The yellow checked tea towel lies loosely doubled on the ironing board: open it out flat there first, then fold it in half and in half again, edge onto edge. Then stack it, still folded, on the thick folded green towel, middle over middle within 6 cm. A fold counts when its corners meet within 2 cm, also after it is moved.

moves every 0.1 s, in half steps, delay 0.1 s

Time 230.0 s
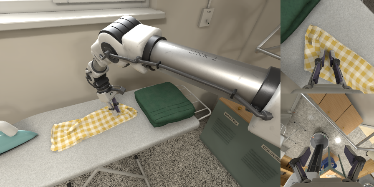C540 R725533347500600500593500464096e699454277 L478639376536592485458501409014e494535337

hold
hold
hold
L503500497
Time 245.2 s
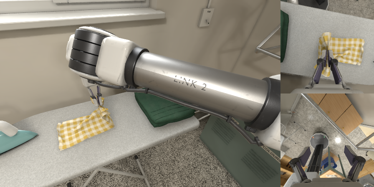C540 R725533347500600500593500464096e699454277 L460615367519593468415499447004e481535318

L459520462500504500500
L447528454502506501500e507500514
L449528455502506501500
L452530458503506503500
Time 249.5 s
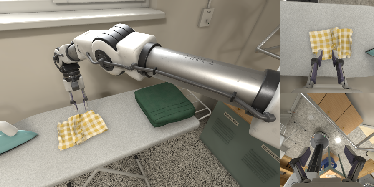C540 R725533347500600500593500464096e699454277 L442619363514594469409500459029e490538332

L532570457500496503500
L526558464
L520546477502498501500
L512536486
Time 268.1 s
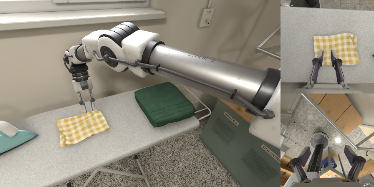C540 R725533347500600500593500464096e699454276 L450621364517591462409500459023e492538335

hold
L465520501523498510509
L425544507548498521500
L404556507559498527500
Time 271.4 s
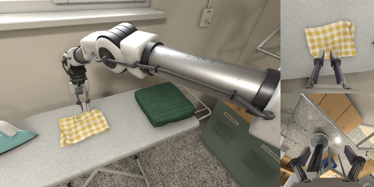C540 R725533347500600500593500464096e699454276 L445624368507595469404499472018e492537335

hold
hold
hold
hold
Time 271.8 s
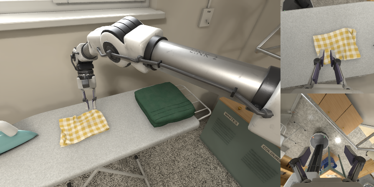C540 R725533347500600500593500464096e699454276 L451621367509591459403499476018e494535337

L476512466506494502496
L449528437512488505500
L432536417514484505500
L433534418513484506500
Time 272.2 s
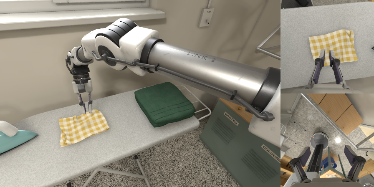C540 R725533348500600500593500464096e699454276 L446624361509592463404498472014e490536332

L435534422513484506500
L443532432512486508500
L460530449509490505500
L477532469505494504500
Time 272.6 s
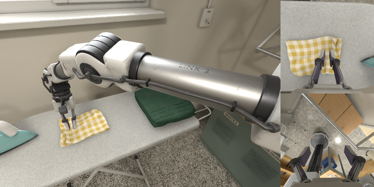C540 R725533347500600500593500464096e699454277 L432632346509596473408498461014e484541322

L491536486503498503500
L500536494
L502524494
hold
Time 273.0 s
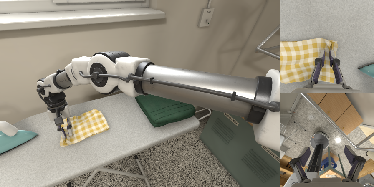C540 R725533347500600500593500464096e699454277 L428639343509596475409498459014e487551326

hold
hold
hold
L492500488504500501500
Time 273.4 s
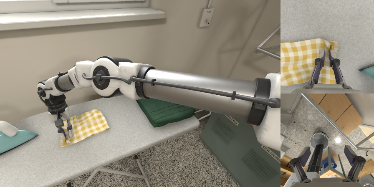C540 R725533347500600500593500464096e699454277 L428641343509597476409498459013e488553326

L482500479507500504500
L484498478507500504500
L493498486
hold
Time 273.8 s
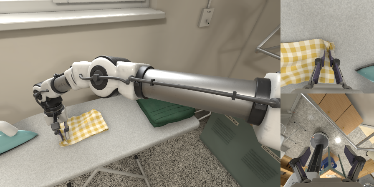C540 R725533347500600500593500464096e699454277 L425641340507598479409498459013e486552324

hold
hold
L506468500496500499504
L509440502491500495500
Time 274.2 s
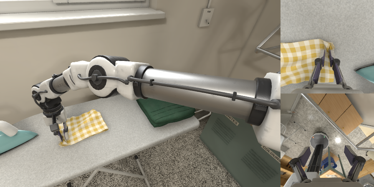C540 R725533347500600500593500464096e699454277 L425641340507598480409498459013e486551324

L525432514490500494500
L549444535488500492500
L569454555488500492500
L580458567485500493500
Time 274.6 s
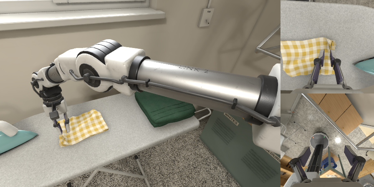C540 R725533347500600500593500464096e699454277 L429630344511596474409499459017e484542322

L583462569485500493500
L584464571485500493500
L572470557488498492500
L543480530
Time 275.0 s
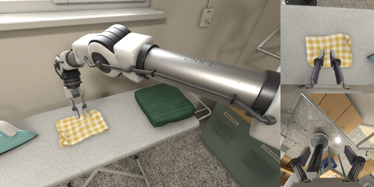C540 R725533347500600500593500464096e699454277 L445623359515592464409499459017e489538331

L517492504
L504496493501500498500
hold
L504498495501500498540
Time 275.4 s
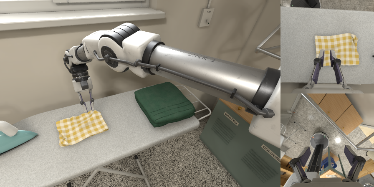C540 R725533347500600500593500464096e699454276 L450621364517591461409500459017e492538335

L508514518512500505500
L510536546525500511500
L511546557531500513500
L509546553531500513500
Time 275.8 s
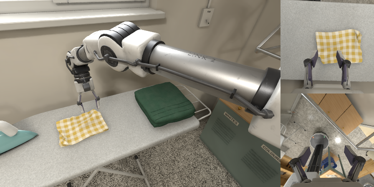C540 R725533347500600500593500464096e699454276 L450625368515594469409500459058e493538336

L507540538523500510500
L506536521513500506500
L503534505
L503532500504500501500
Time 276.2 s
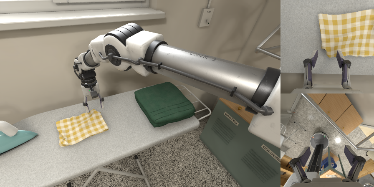C540 R725533347500600500593500464096e699454276 L452634377508598483409500459057e495540338

L503532497
L501530496
L501520496
hold
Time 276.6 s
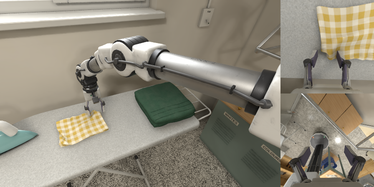C540 R725533347500600500593500464096e699454276 L452641378508598484409500459057e498547341

hold
hold
L511498502500500500469
L519492506
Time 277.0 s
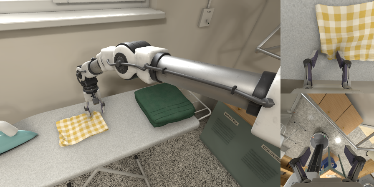C540 R725533347500600500593500464096e699454277 L451642378507599484409500459058e499549341

L519492503
hold
hold
hold
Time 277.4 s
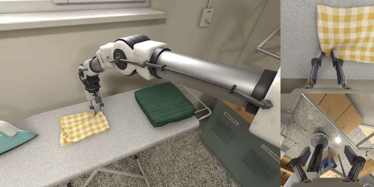C540 R725533347500600500593500464096e699454277 L453641379506599484409499459027e499545342

hold
hold
L505470494492500493504
L504442490484500491500
L500426476479500490500
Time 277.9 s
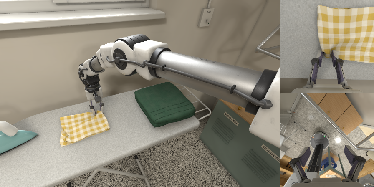C540 R725533347500600500593500464096e699454276 L454640379508598483409500459030e499546342

L496426456478500489500
L491428437475500489500
L491436434477500490500
L495458451484500494500
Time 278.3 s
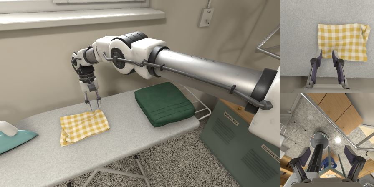C540 R725533347500600500593500464096e699454276 L452626373515594468409500459031e497543340

hold
hold
hold
hold
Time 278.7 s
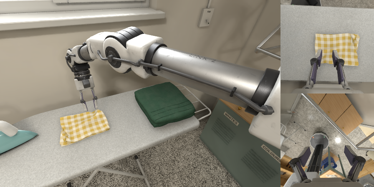C540 R725533347500600500593500464096e699454276 L451621367517591462409500459031e495541338

L483512496512502505482
L460530497525502511500
L449540498532504515500
L449540501534504516500
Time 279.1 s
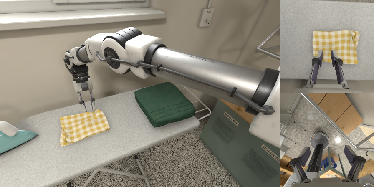C540 R725533347500600500593500464096e699454276 L447624367514594469408500460016e493541336

L453538502534506516500
L458536503531504513500
L470534501523504510500
L482534500513502506500
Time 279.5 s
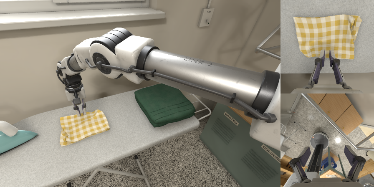C540 R725533347500600500593500464096e699454276 L437633368504599489407500463013e489540330

L494534498
L500532497
L503520497
L503506497502500501500
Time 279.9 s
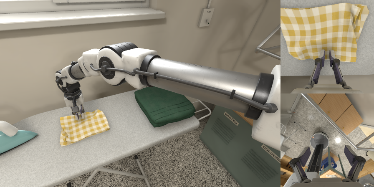C540 R725533347500600500593500464096e699454277 L434641368501600495407499464013e491548333

hold
hold
hold
hold
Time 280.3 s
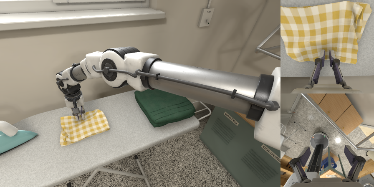C540 R725533347500600500593500464096e699454277 L434641368501600495407499464013e492550333

L488504492507500504535
L474508490516500506500
L475510489
L490508494506500502500
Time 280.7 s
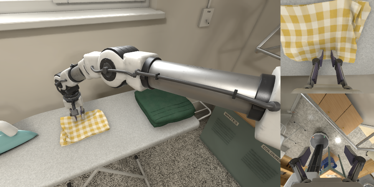C540 R726533347500600500593500464096e699454277 L432641368499600500407499464034e491549331

hold
hold
hold
hold
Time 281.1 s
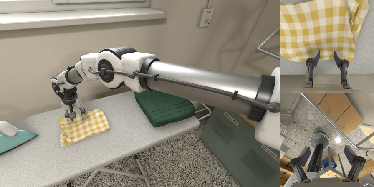C540 R725533347500600500593500464096e699454277 L431642367499600503407500464047e490549331

hold
L487510494503500503524
L478514492505500504500
L480514493
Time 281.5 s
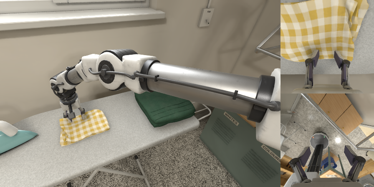C540 R726533347500600500593500464096e699454277 L429642367498600504407500464059e490550330

hold
hold
hold
hold
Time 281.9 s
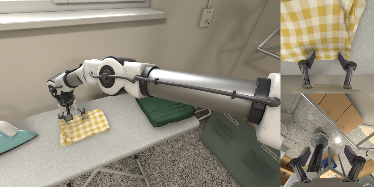C540 R725533347500600500593500464096e699454277 L428643366498600505407500464073e490555329

hold
hold
L493508499505500504512
L487510497509500505500
L487510497508498507500
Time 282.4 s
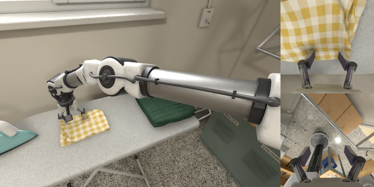C540 R725533347500600500593500464096e699454277 L427643366498600507407500464080e490555329

hold
hold
hold
hold
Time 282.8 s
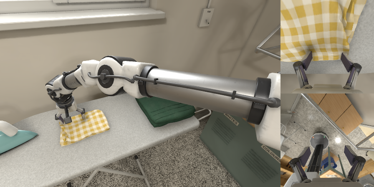C540 R725533347500600500593500464096e699454277 L426644366496599509407500464087e490554329

L505470497483514501503
L514438493466526502500
L536426492456532499500
L562434490453532496500
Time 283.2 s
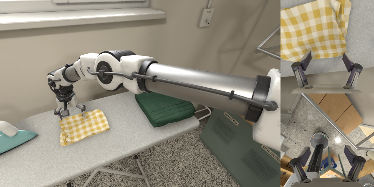C540 R725533347500600500593500464096e699454277 L427637366496600495403495475091e490550330

L580442490449534495500
L586446490448532492500
L559462490464522495500
hold
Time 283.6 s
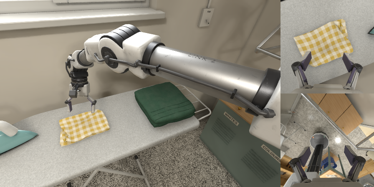C540 R725533347500600500593500464096e699454276 L442627365496593464400495499091e493539336

hold
L504494493498500499500
L505494494
L504498483498494499460
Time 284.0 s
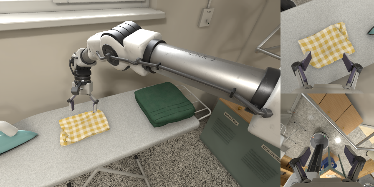C540 R725533347500600500593500464096e699454276 L443626365496592461400496501091e493538337

L498506456498478499460
L493514435498466496460
L491518426498462496460
L490518423498462496460
